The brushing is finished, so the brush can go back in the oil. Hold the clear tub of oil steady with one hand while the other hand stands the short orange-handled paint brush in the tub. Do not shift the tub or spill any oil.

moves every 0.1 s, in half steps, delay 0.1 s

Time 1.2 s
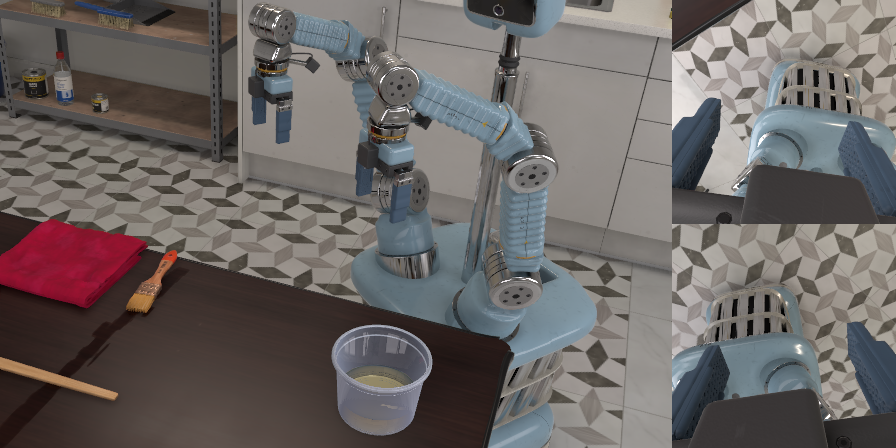C531 R477680646500600500447500585094e525655700 L531673560500600500447500585094e596656581

hold
hold
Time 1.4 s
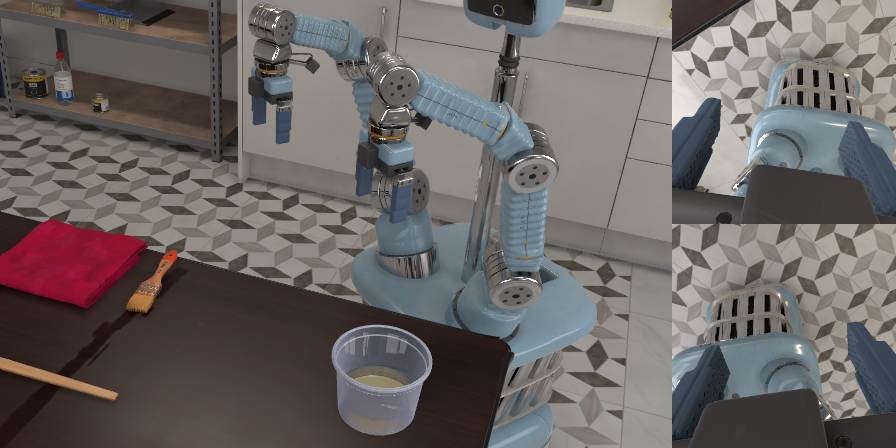C531 R477681646500600500447500585094e525656700 L531673560500600500447500585094e596656581

R495500489496496502497 L506498485498500503497
R486504474492490504500 L510498464494498508500
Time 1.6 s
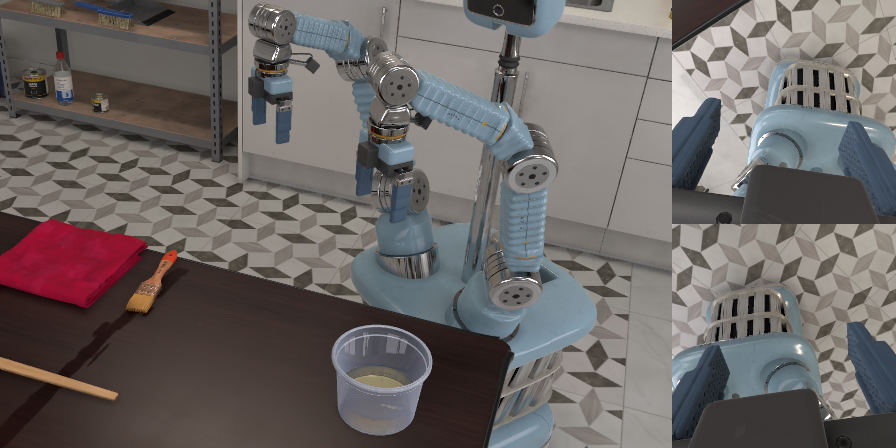C531 R477681645500600499446501584091e525656699 L531674559499600500447500585091e596656581

R474508450487482508497 L518500435491496513497
R462512432484476513500 L524502412486494517500
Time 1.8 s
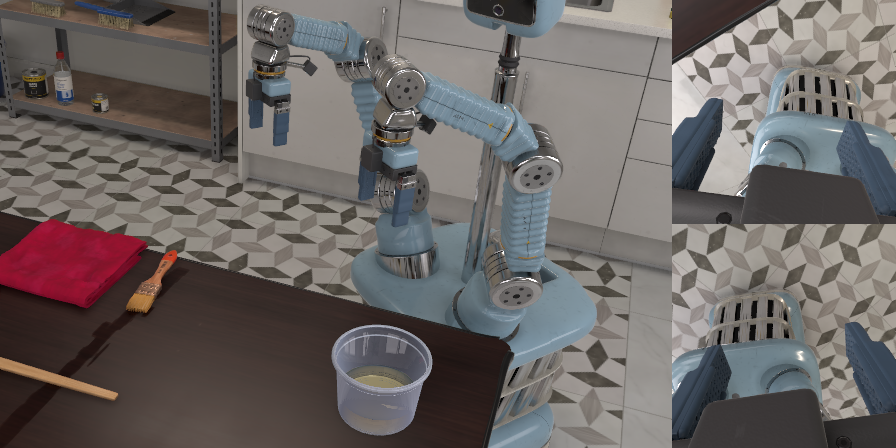C531 R474682640498600495441503581088e524656698 L532674553495600497446500584088e599656580

R455516421480474515497 L528502396484494520497
R451518416477472516500 L530500389483494522500
